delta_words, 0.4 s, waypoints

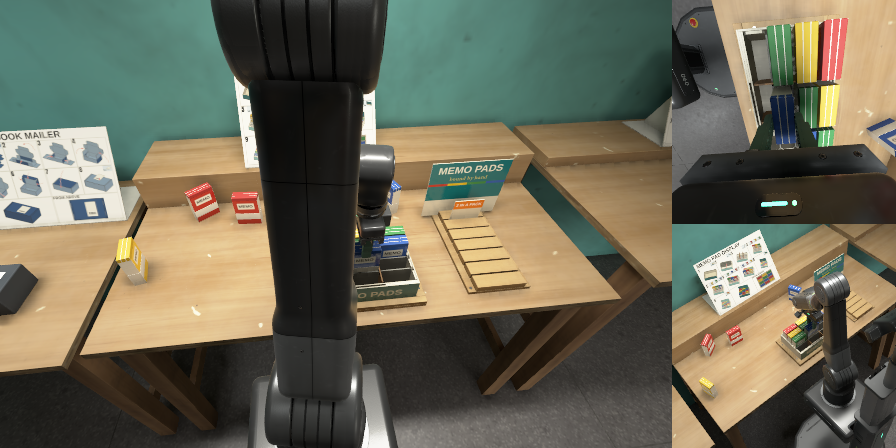R 66 544 487, 0 100 6, -11 -6 99, 30. Base. Head -6 44. Camera 698, 0 70 72, 100 0 0

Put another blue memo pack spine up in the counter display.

R left 1 down 31 away 1 tipaway 0 close 6 B500500500 E500500
